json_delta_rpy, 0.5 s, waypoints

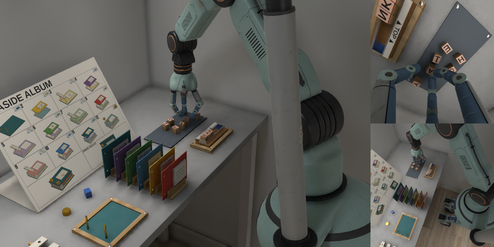R 462 -187 56, -1 0 -100, 99 13 -1, 23, tips 0 -36 146, 10 5 146, -10 6 146. Base. Camera -342 894 779, 52 -70 -49, -81 -58 -2

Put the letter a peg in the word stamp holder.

{"arm": {"position": {"x": 8.2, "y": -3.1, "z": -8.7}, "rotation": {"roll": -0.2, "pitch": -0.3, "yaw": 0.3}, "thumb": {"thumb_x": 0.0, "thumb_y": -0.1, "thumb_z": 0.0}, "index": {"index_x": 0.7, "index_y": -0.1, "index_z": 0.0}, "middle": {"middle_x": -0.1, "middle_y": 0.0, "middle_z": 0.0}}, "base": {"forward": -0.2, "left": 0.0, "turn_left": 0.0}}
